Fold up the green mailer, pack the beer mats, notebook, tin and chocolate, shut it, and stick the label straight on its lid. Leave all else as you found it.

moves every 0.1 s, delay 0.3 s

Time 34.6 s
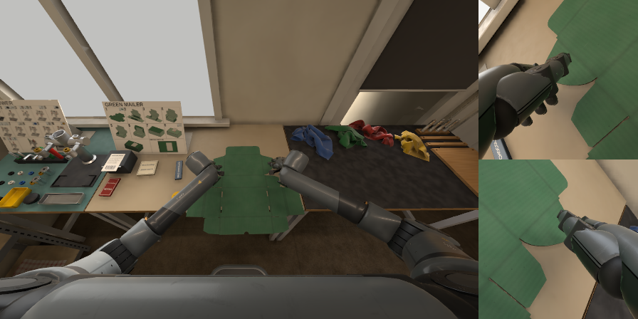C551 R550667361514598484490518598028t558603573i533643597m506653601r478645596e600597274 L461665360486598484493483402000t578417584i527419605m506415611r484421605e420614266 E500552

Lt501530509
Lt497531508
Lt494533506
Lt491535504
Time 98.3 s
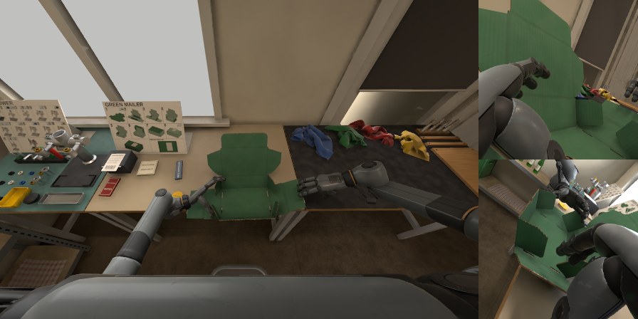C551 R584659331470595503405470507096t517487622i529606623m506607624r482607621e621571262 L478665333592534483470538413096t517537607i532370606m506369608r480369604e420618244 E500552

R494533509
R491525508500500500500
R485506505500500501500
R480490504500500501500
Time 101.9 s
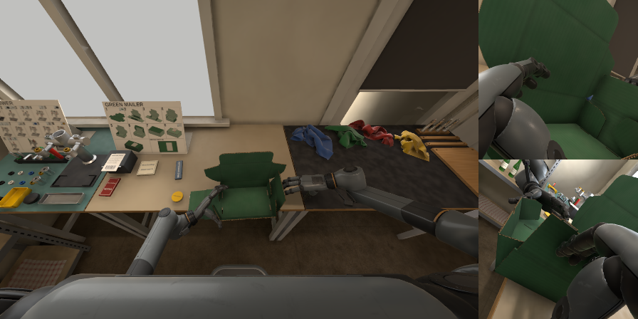C551 R561660333464593504407464509096t517488622i529605624m506607625r482607621e619576264 L485667323594534501487538408096t517537606i532370606m506369608r479369604e427618226 E500552

L498501506i499512510m500513510r501512510
Ri500502499 L498501506i499512509m500513509r501513509
Rm500499500 L498501506t500497503i500501500m500500499r501507505
L499501506t500495503
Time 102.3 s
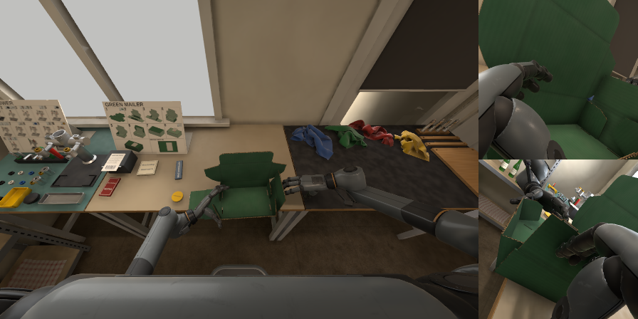C551 R561660333464593504407464510096t517488622i529604624m506607625r482607621e619576264 L484666326594534501487538409096t517537606i531381616m506380617r480376611e426618227 E500552

L499502504t500492505i500501499m500499498r501505503
Rm500501500 L499502502t500491505i500504502m500503502r501508505
L499503501497501499500m500504503
L499503501i500502502
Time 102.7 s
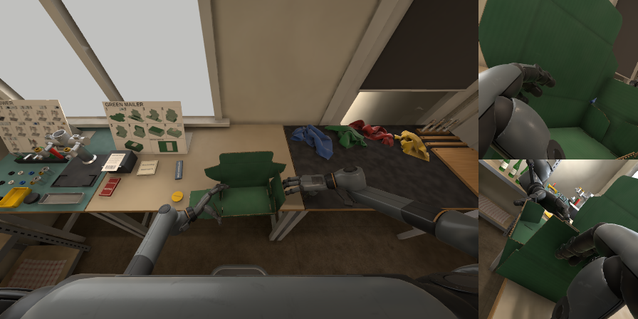C551 R561660333464593504407464510096t517488622i529602625m506606625r482607621e619576264 L484666327594534501487538408096t517533609i530382615m506379615r481381614e426618229 E500552

L499503501497501500500
hold
Lt501498502i500501501
hold
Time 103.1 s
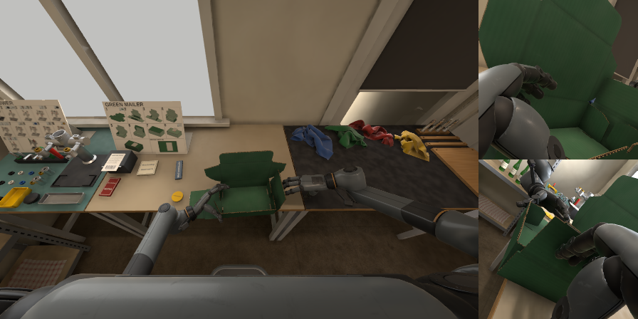C551 R561660333464593504407464510096t517488622i529602625m506606625r482607621e619576264 L484665328594534500486538409096t516528612i530386618m506383618r481384616e426619229 E500552

Rm500502500 Lm500501501
Lt500498502i500501500r500504502
Rm500502499 Li500501500r500505502
Rm500501499 Lm500501500
L500504501
hold
L499504501
hold
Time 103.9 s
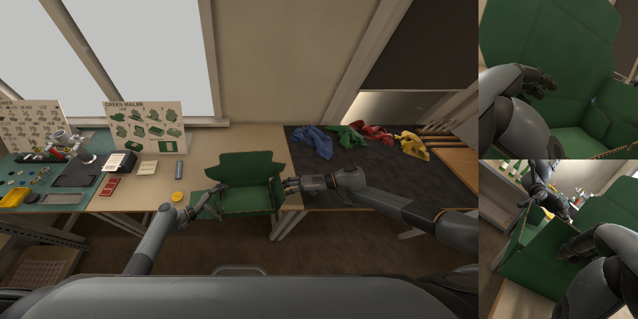C551 R561660333464593504407464510096t517488622i529602625m506607624r482607621e619576264 L484665328594535500486538409096t516526615i530387619m506385619r481385617e426619230 E500552

hold
R491498505500499499500t500502501i500499500m500497500r500497500
R483496509500497499500t500508501i499494500m500491500r501492500
R479496510499497499500t500512501i499490499m500487500r501489500
R478496509499498498500t500513501i499492499m500488500r501489500
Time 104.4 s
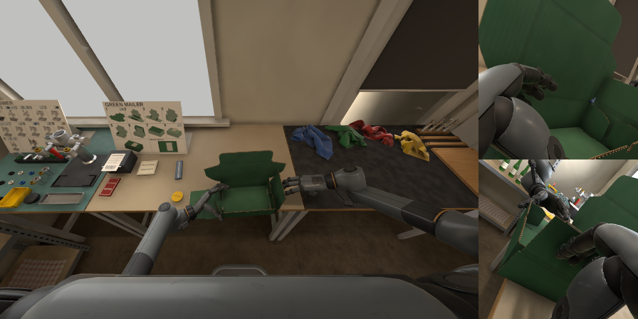C551 R558659335465594504407465508096t517488622i528600626m506605624r482605621e619576265 L484665328594535500486538409096t516526615i530387619m506385619r481386617e425619230 E500552

R476494505500499496500i500499499m500495500r500496500 Lt500499501
R474494500500499493500i500498500m500497500r500496500
R471497499499500489500t500497499i500498500m500498500r500496500 Li500501500
R471501499499500487500t500510501i499492500m500494500 L499505500t500498501i500503502m500502502r501505503
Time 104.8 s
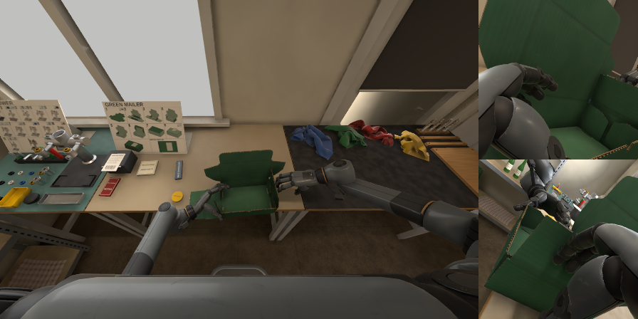C551 R549657337469595502405469506071t517503625i527589625m506592624r483594621e617576270 L484665328594535500486538409096t517524617i530387619m506385619r481386617e425619230 E500552

R475505499499500487500t500501500i500505500m500499500 Lt500496502i500504502m500503502r501506503
R481508500499500489500i501510500m500502500 Lt500495503i500504502m500504502
R490507500499500494500i501513500 Lt500493503i500504502m500504502r501507503
R497504500i501511499 Lt500493503i500503502m500503501
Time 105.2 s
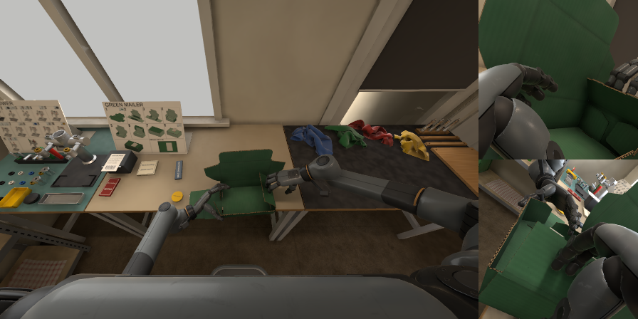C551 R540658336486599501401486506060t517507625i527580625m506587624r484590621e615571278 L484665328594535500486538409096t517523617i530390620m506387621r481386618e425619230 E500552

R500502500500500499500i501508499 Lt500493503i500503501
Lt500488503i500508503m500506502r501509503
Ri500503499 Lt500487503m500506503r501511503
Ri500501500 Lt501484504i499510504m500509503r501513503
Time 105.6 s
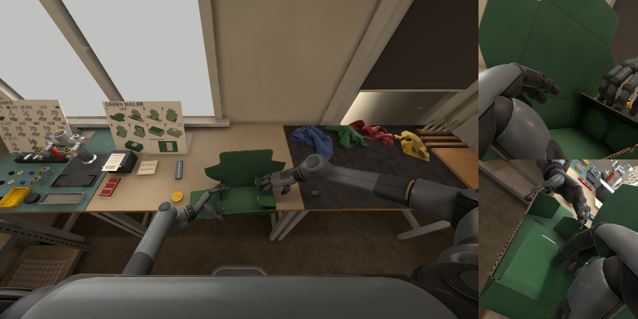C551 R537659336491600501401491506072t517503624i528592625m506590624r484590621e614571281 L484665328594535500485539409096t516519619i529394623m506391622r481387618e425619230 E500552

Lt501485504i499509503m500508501r501512502
Ri500499500 Lt500487503i500508502m500507500
Ri500499500 Lt500489502
Ri500498500 Lt500493502i500501500m500501500r500505501
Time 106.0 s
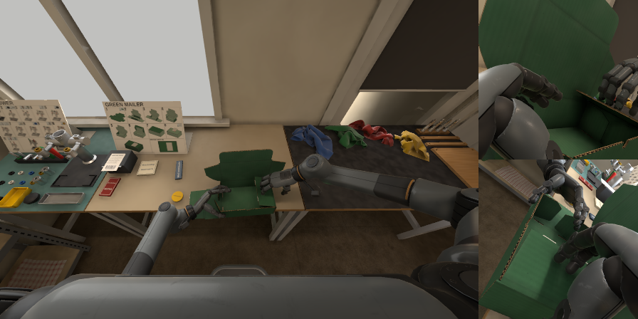C551 R538659336491600501401491506072t517503624i528593624m506590624r484590621e614570281 L484666328594535499485538409087t517507623i528406627m506401625r482398620e425619230 E500552

R498505501500500498500 Li500502498m500505500r501508501
R494515502500498494500i500497500 Lt500496502i500501498m500504500r501511501
R492522502499497492500i500497501 Lt500497501i500499498m500502500
R495523502499498494500 Lt500498501i500497499
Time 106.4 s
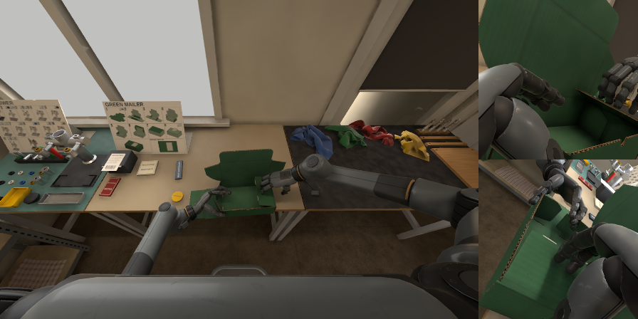C551 R537660336492600501400492506072t517503624i528593624m506590624r484590621e614571281 L484666328594535499485538409082t517505624i527410627m506404625r483401620e425619230 E500552

R500521501 Lt500497501i500497500
R501512500m500501501 Lt500497501i500498500m500499500
R502505500
R501502501m500500501 Lt500496501i500499500
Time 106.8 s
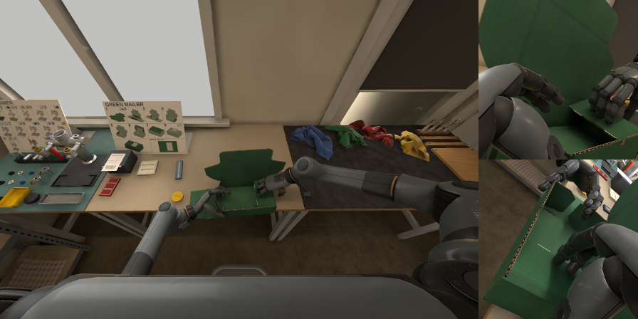C551 R535668336500600500400500503070t517503624i527590625m506590624r484590621e610574286 L484666328594535499485538409087t517510623i528408625m506407625r483406621e426619230 E500552

Rm500499501
hold
R501505504500499500500
R501511508500497500500 Lt499498501
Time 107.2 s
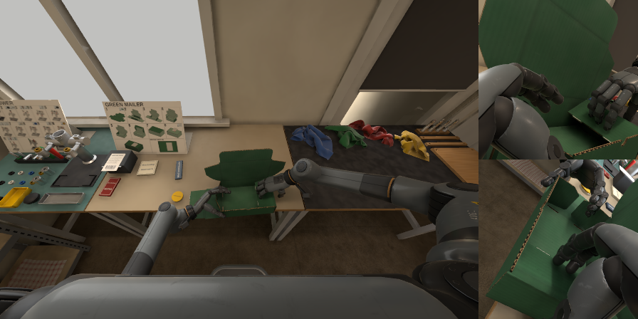C551 R535669336500600500400500503071t517503624i527590625m506591625r484590621e609574286 L484666328594535499485538409087t517510623i528406625m506406625r483407621e425619230 E500552

R501514510500497499500m500498500
R502515510500498499500
R502515510500497500500 Lt500497501m500499500
R501515510500497500500i500500499
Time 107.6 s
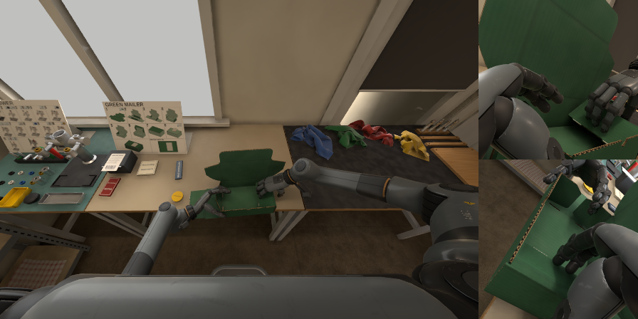C551 R536672339500600500400500500071t517503624i527590625m506591625r484590621e607577287 L484666328594535499485538409088t517510623i528406625m506406625r483407621e425619230 E500552

R500510508
hold
R501501502500500499500m500498500
R501501501
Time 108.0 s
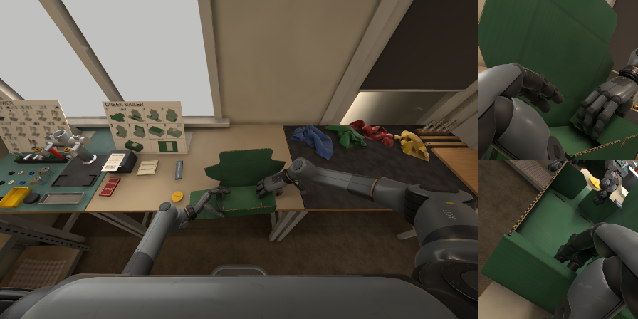C551 R536678342499600500400499496070t517503624i528590624m506590625r484590621e603582289 L484666328594535499485538409089t517511623i528406625m506405625r483407621e425619230 E500552

hold
Rt500499500i500497501m500499500
R501501503t500504500i499493501r500495500
R501500506t500509500m500500499
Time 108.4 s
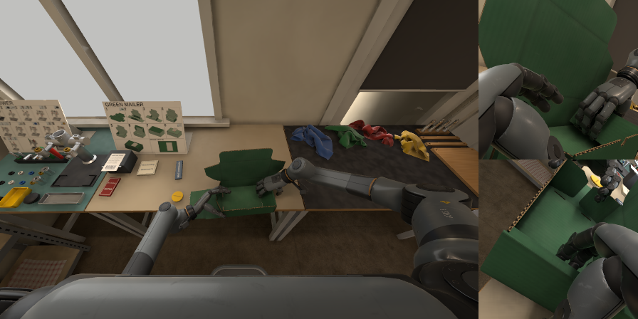C551 R536678342500600500400500496070t517503624i528590624m506590625r484590621e602582289 L484666328594535499485538409088t517510623i528406625m506405625r483407621e425619230 E500552

R503500506t500504500i500497500m500498500r500495500
R505500504t500502500i500498500r500499500
R507500502t500503500i500495500m500495500
R507500501
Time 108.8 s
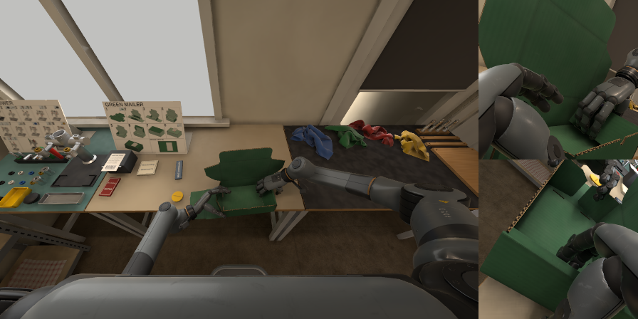C551 R537678344500600500400500495062t517509624i527586625m506590624r484586621e602582290 L484666328594535499485538409087t517509623i528406625m506405625r483407621e425619230 E500552

R505501501t500504500
Rt500503500i500495500m500496500
Rt500504500i500494500m500496500r500499500
Rt500505499i499493499m500495500
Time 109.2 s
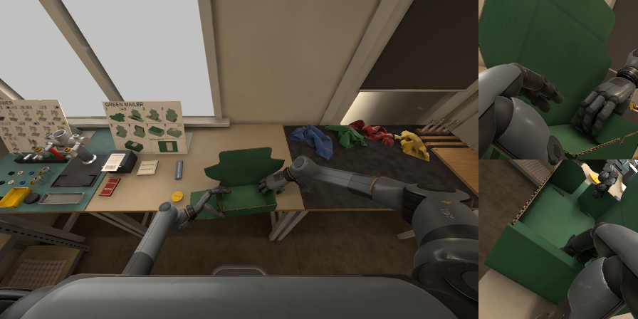C551 R539678344500600500400500496057t517512624i527584625m506586624r484587621e603581289 L484666328594535500486538409087t517509623i528406625m506405625r483407621e425619230 E500552

Rt500507499i499493499m500495500r500499500
Rt500497500i500501500m500498500r500495500
R500501500t500501500i500501500m500501500
R498504500t500503500r500495500
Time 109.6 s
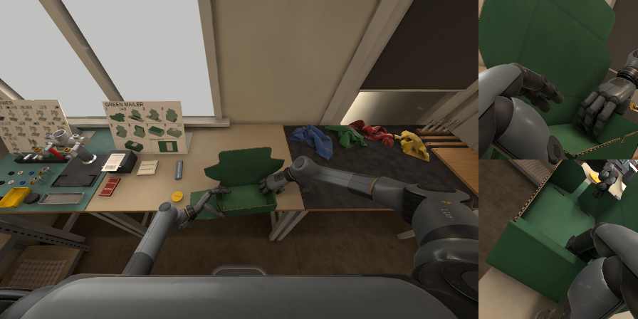C551 R539678344500600500400500496046t517517623i526579625m506581625r484586621e603581289 L484666328594535500486538409087t517509623i528406625m506405625r483407621e426619230 E500552

R497505500t500504500r500499500
Rt500503500
Rt500503500r500501500
hold
